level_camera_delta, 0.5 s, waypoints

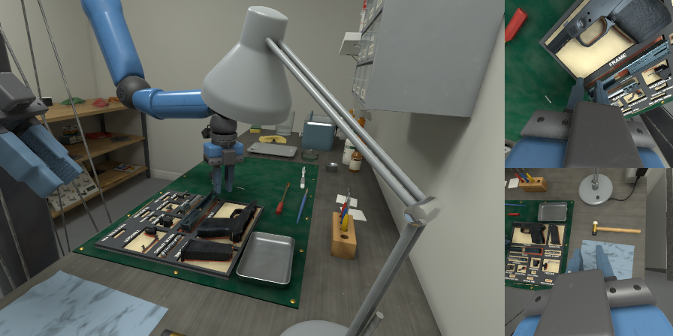R -225 133 303, 64 77 -1, -2 0 -100, 27. L -65 308 686, 0 100 -1, -89 0 -45, 22. Base. Camera 374, 2 34 94, 100 -5 0

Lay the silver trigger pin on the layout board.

R500500500 L559521626500442500500 B500500500
